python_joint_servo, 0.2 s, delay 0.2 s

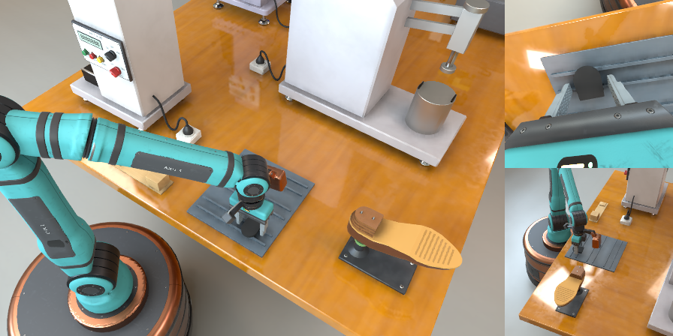R joints -20 -7 123 0 64 -54, 517 169 30, 0 0 -100, -96 27 0, 66. Base. Camera 662 -421 1001, -15 63 -76, 97 25 1
arm.servo_j([-0.355, -0.124, 2.149, 0.001, 1.111, -0.941])
arm.gripper.move(0.066)
base.move(0.000, 0.000, 0.000)

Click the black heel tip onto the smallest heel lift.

arm.gripper.move(0.026)
